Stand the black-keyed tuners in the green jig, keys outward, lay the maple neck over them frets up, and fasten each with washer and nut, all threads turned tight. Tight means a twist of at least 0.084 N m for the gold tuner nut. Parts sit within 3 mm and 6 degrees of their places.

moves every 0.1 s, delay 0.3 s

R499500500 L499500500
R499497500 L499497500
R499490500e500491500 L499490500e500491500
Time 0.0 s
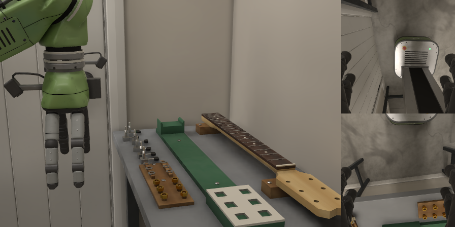C514 R459559404500600500486500599126t518426647i518574647m482574647r482426647e392521375 L440559479500600500514500401126t518574647i518426647m482426647r482574647e368521471

R499482500e500483500 L499482499e500483500
R499476500e500477500 L499476499e500477500
R499476499e500476500 L499475500e500476500
R499477499e500477500 L500476500e500477500
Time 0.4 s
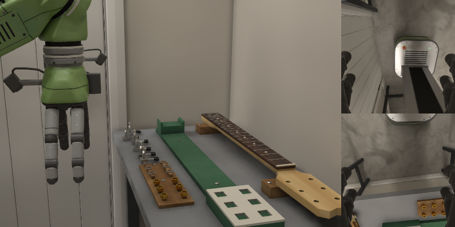C514 R459556405500600500486500599126t518426647i518574647m482574647r482426647e392519375 L440556479500600500514500401126t518574647i518426647m482426647r482574647e368520471

R499478500e500479500 L500479500e500479500
R500483500e500483500 L499484500e499482499
R500491500e499489499 L499491500e499490499
Re499497500
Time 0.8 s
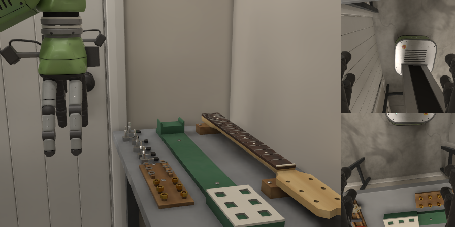C514 R459545404500600500486500599126t518426647i518574647m482574647r482426647e392509375 L440545479500600500514500401126t518574647i518426647m482426647r482574647e368509471

Re499500499 Le500500500
hold
hold
hold
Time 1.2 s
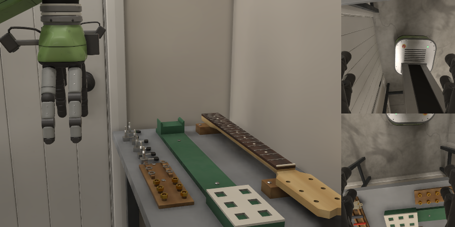C514 R459542404500600500486500599126t518426647i518574647m482574647r482426647e392504375 L440542479500600500514500401126t518574647i518426647m482426647r482574647e368504471

B502496501
B507487504
B514476507
B520466510
B525457513
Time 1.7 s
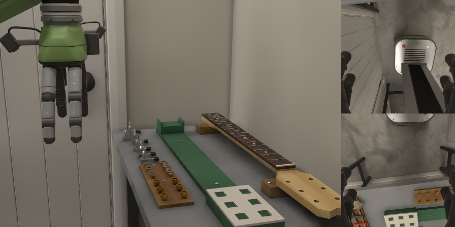C514 R459542404500600500486500599126t518426647i518574647m482574647r482426647e393504375 L440542479500600500514500401126t518574647i518426647m482426647r482574647e368504470

B529450515
B531447516
B531447516
B530450515
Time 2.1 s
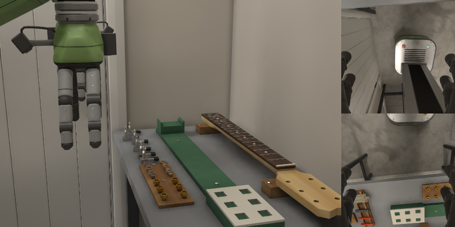C514 R469542395500600500483500599126t518426647i518574647m482574647r482426647e404504363 L448542469500600500517500401126t518574647i518426647m482426647r482574647e377504458

B527455513
B522462511
B517470509
B511480506
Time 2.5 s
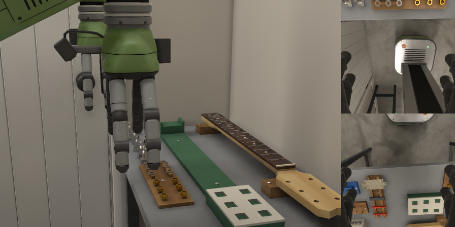C514 R488542378500600500479500598126t518426647i518574647m482574647r482426647e424504344 L464542451500600500521500402126t518574647i518426647m482426647r482574647e392504437

B504492503
hold
hold
hold
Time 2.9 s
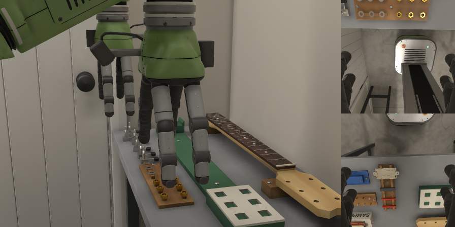C514 R500542369500600500476500597126t518426647i518574647m482574647r482426647e435504333 L473542441499600500524500403126t518574647i518426647m482426647r482574647e401504426

hold
hold
hold
hold
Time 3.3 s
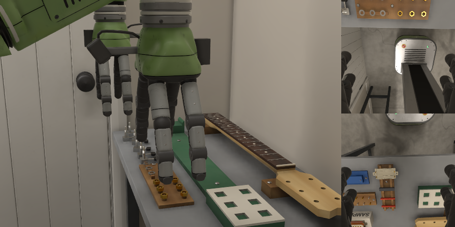C514 R498542370500600500476500597126t518426647i518574647m482574647r482426647e435504333 L471542443500600500524500403126t518574647i518426647m482426647r482574647e401504426

hold
hold
L500501503500491500500t500498500i500502500m500502500r500498500
L503504506500480500500t500492500i500508500m500508500r500492500
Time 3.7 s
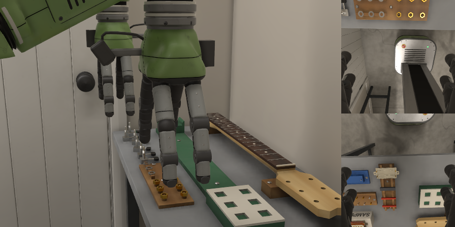C514 R499542369500600500476500597126t518426647i518574647m482574647r482426647e436504333 L473542442500600500524500403126t518574647i518426647m482426647r482574647e401504426

L506507509500467500500t500488500i500512500m500512500r500488500
L509509512500456500500t500489500i500511500m500511500r500489500
L510510514501450500500t500492500i500511500m500511500r500489500e513510503
L509510516501448500500t500494500i500511500m500511500r500489500e512507503
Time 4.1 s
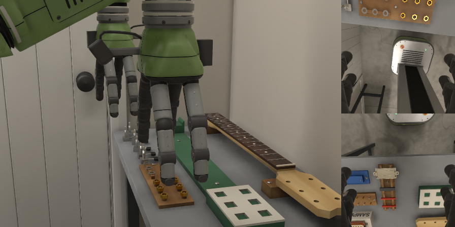C514 R499542370500600500476500597126t518426647i518574647m482574647r482426647e436504333 L473543443500600500538500408126t518571647i518429647m482429647r482571647e403506426

L509510518500448499500t500495500i500511500m500511500r500489500
L509509519501448499500t500495500i500511500m500511500r500489500
L507509519501448500500t500493500i500511500m500511500r500489500
L505510520501448500500t500492500i500511500m500511500r500489500e511507505
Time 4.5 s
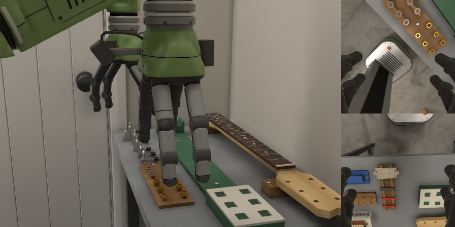C514 R499542369500600500476500597126t518426647i518574647m482574647r482426647e436504333 L477547448499600500585501448102t518559647i518442647m482442647r482558647e408510427

L506510522501448499500t500491500i500512500m500512500r500488500e509501505
L507510524500447499500t500491500i500512500m500512500r500488500e511499507
L507510526500448500500t500491500i500512500m500512500r500488500e512499508
Re500499500 L506510527501448500500t500492500i500512500m500512500r500488500e513504510
